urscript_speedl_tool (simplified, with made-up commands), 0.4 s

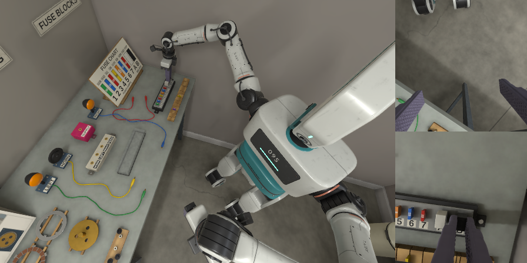R -74 829 842, -1 100 0, 24 0 97, 15. L 85 617 -4, 0 100 0, 51 0 -86, 128. Base. Camera 881, 11 86 49, 99 -13 0

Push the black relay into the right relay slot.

right: speedl(in_tool([0.000, 0.000, 0.000, 0.01, 0.01, 0.00]), a=5)
right: rq_move(196)
left: speedl(in_tool([0.000, 0.000, 0.000, 0.00, 0.00, 0.00]), a=5)
left: rq_move(0)
set_base([0.000, 0.000, 0.000])
